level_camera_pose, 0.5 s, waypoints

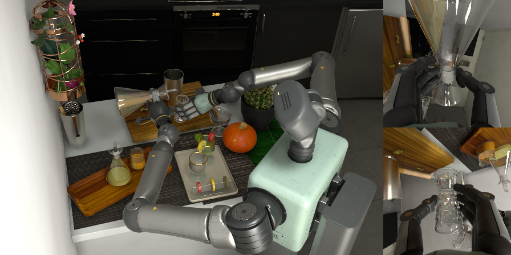R -21 1184 1460, -80 54 26, -31 -2 -95, 32, tips 0 -25 145, 23 21 146, 0 25 147, -23 22 146. L -134 1100 1428, -29 1 96, -9 -100 -1, 29, tips 0 25 144, 23 -28 147, 0 -21 146, -23 -22 146. Base. Camera 1403, 1 66 75, 100 -2 0
R495796615420554526469498405032t500500500i500500500m500500500r500500500 L467775607471501596491400499029t500500500i500500500m500500500r500500500 B500500500

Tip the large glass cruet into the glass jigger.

R495796615420554526469498405017t500515496i500493498m500489497r500493498 L467773606470500595503400501014t500479492i500514496m500513496r500512496
